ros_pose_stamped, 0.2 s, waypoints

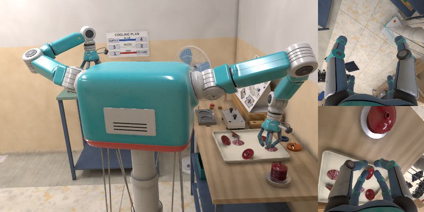R 204 -531 122, -10 12 -99, 9 99 11, 23, tips 0 -19 123, 18 0 123, 0 18 123, -18 0 123. L 368 356 398, 0 0 -100, 0 -100 0, 126, tips 0 73 123, 73 0 123, 0 -73 123, -73 0 123. Base. Camera -1036 -323 796, 91 21 -37, 21 -98 -5
right_pose: {position: {x: 0.2037, y: -0.5313, z: 0.1222}, orientation: {x: -0.041, y: -0.996, z: -0.060, w: 0.051}}
right_gripper: {position: 0.0234}
right_thumb: {thumb_x: 0.0000, thumb_y: -0.0186, thumb_z: 0.1233}
right_index: {index_x: 0.0178, index_y: 0.0000, index_z: 0.1227}
right_middle: {middle_x: 0.0000, middle_y: 0.0182, middle_z: 0.1232}
right_ring: {ring_x: -0.0181, ring_y: 0.0000, ring_z: 0.1231}
left_pose: {position: {x: 0.3680, y: 0.3556, z: 0.3976}, orientation: {x: -1.000, y: 0.000, z: 0.000, w: 0.000}}
left_gripper: {position: 0.1261}
left_thumb: {thumb_x: 0.0000, thumb_y: 0.0727, thumb_z: 0.1231}
left_index: {index_x: 0.0728, index_y: 0.0000, index_z: 0.1231}
left_middle: {middle_x: 0.0000, middle_y: -0.0728, middle_z: 0.1231}
left_ring: {ring_x: -0.0728, ring_y: 0.0000, ring_z: 0.1231}
base: {forward: 0.0000, left: 0.0000, turn_left: 0.000}

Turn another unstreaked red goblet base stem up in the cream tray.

right_pose: {position: {x: 0.2586, y: -0.5088, z: 0.1124}, orientation: {x: -0.063, y: -0.991, z: -0.090, w: 0.076}}
right_gripper: {position: 0.0237}
right_thumb: {thumb_x: 0.0000, thumb_y: -0.0183, thumb_z: 0.1234}
right_index: {index_x: 0.0187, index_y: 0.0000, index_z: 0.1227}
right_middle: {middle_x: 0.0000, middle_y: 0.0182, middle_z: 0.1234}
right_ring: {ring_x: -0.0181, ring_y: 0.0000, ring_z: 0.1229}
left_pose: {position: {x: 0.3678, y: 0.3558, z: 0.3976}, orientation: {x: -1.000, y: 0.000, z: 0.000, w: 0.000}}
